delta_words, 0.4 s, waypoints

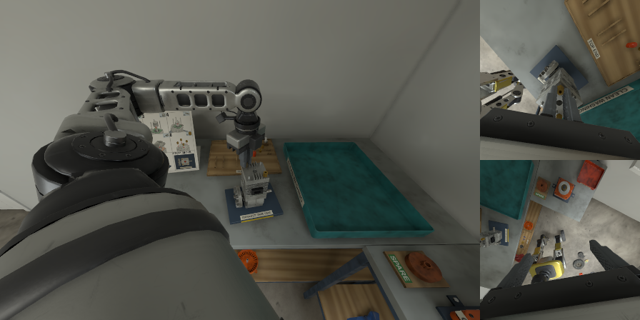R 370 13 -65, 0 100 0, 60 0 -80, 110. L 19 349 379, 0 100 0, 70 0 71, 12. Base. Head 53 42. Camera 554, 0 67 74, 100 0 0

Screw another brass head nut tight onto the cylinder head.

R right 0 L cw 11 close 12 B500500500
